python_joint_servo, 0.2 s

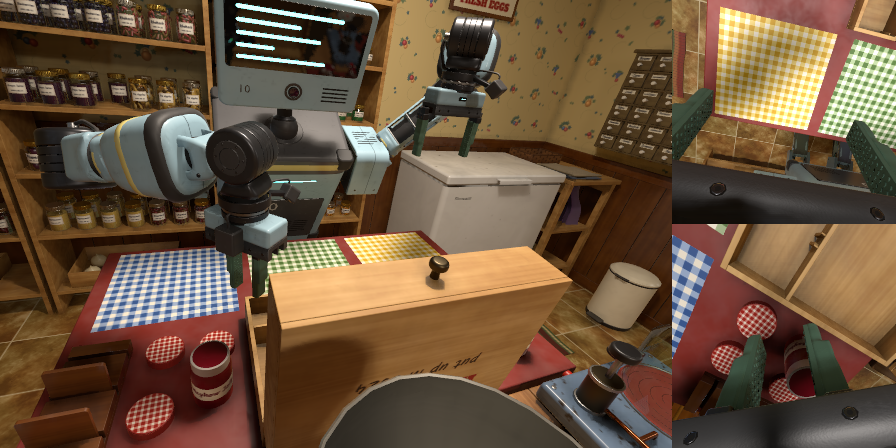R joints 141 26 -89 83 -75 101 -77, 559 -132 143, 0 1 -100, 70 71 1, 32. L joints 15 136 53 95 -42 106 -138, 408 287 321, 0 0 -100, 0 -100 0, 110. Torso joints 312. Base. Camera 978 -168 468, -83 34 -45, 32 94 11
right.servo_j([2.468, 0.459, -1.545, 1.442, -1.306, 1.762, -1.348])
right.gripper.move(0.032)
left.servo_j([0.258, 2.379, 0.929, 1.661, -0.735, 1.846, -2.414])
left.gripper.move(0.110)
torso.move(0.312)
base.move(0.000, 0.000, 0.000)

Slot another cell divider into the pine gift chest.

right.servo_j([2.468, 0.537, -1.556, 1.437, -1.315, 1.780, -1.275])
